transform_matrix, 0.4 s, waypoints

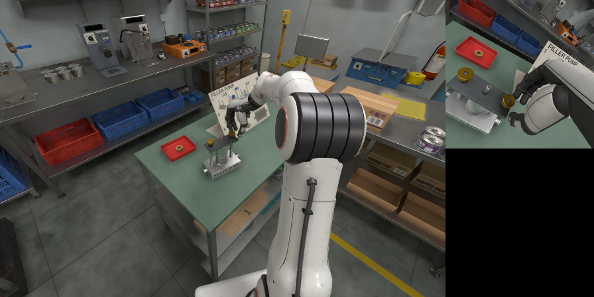R 716 -84 197, -1 1 -100, 94 33 0, 30, tips 22 41 176, 34 93 178, 9 91 177, -14 57 93, -30 56 84. Base. Head -13 42. Camera 24 137 744, 72 -16 -67, -22 -98 0
matrix: -0.332 0.943 -0.006 0.716 0.943 0.332 0.008 -0.084 0.010 -0.003 -1.000 0.197; gripper: 0.030; thumb: 0.022 0.041 0.176; index: 0.034 0.093 0.178; middle: 0.009 0.091 0.177; ring: -0.014 0.057 0.093; little: -0.030 0.056 0.084
base: 0.000 0.000 0.000
head: -0.221 0.737

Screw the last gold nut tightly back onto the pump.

matrix: -0.330 0.944 -0.004 0.709 0.944 0.330 0.004 -0.038 0.005 -0.003 -1.000 0.197; index: 0.034 0.092 0.178; middle: 0.009 0.092 0.177
base: 0.000 0.000 -0.001
head: -0.223 0.736
